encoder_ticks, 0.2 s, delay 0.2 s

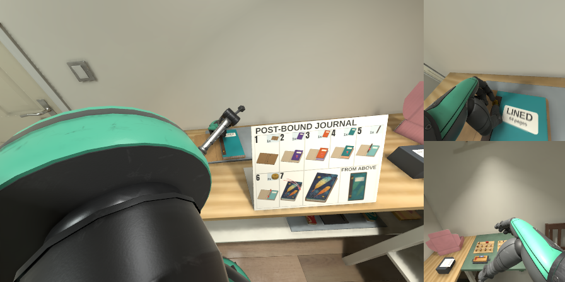R joints 84 118 -32 118 101 -59 72, 380 -428 568, 67 43 -60, 67 -71 24, 96, tips 15 -12 123, 21 106 124, 4 106 125, -13 107 122, -28 104 102. L joints 15 31 17 87 -13 -92 82, 428 608 26, 12 9 -99, 21 -97 -7, 3, tips 19 -33 106, 19 -58 107, 6 -43 69, -10 -40 61, -21 -40 55. Torso joints 270. Base. Head 58 38. Camera 88 72 532, 36 67 -65, 84 -53 -8
3001,3389,1684,3396,3202,1374,2870,96,15,-12,123,21,106,124,4,106,125,-13,107,122,-28,104,102,2218,2396,2244,3035,1895,1003,2977,3,19,-33,106,19,-58,107,6,-43,69,-10,-40,61,-21,-40,55,270,0,0,2048,2707,2480

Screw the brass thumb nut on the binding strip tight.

3000,3388,1686,3395,3201,1373,2871,96,15,-12,123,21,106,124,4,106,125,-13,107,122,-28,104,102,1980,2507,2367,3118,2322,1339,2494,0,18,-39,104,20,-52,105,6,-43,64,-10,-41,58,-21,-40,52,269,0,0,2048,2706,2480
